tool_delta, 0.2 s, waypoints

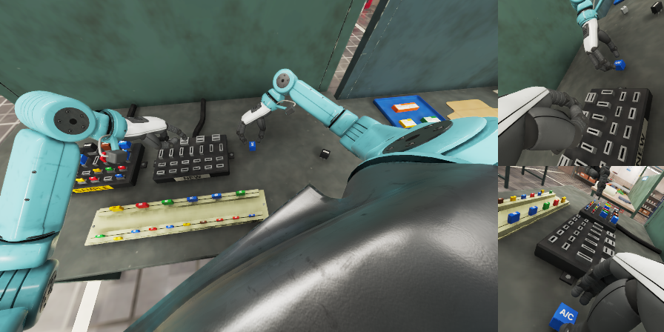R 11 476 425, -1 96 -26, -100 -3 -6, 36, tips 15 21 124, 24 73 126, 7 72 125. L -233 371 290, 0 100 0, -47 0 -88, 0, tips 33 -78 95, 29 -110 122, 6 -40 64. Base. Camera 528, 0 84 54, 100 0 0

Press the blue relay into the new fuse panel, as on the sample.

R502499513499499502498t500502500i500497500m500498500 L498474516500500498500t500500500i500500500m500500500 B500500500
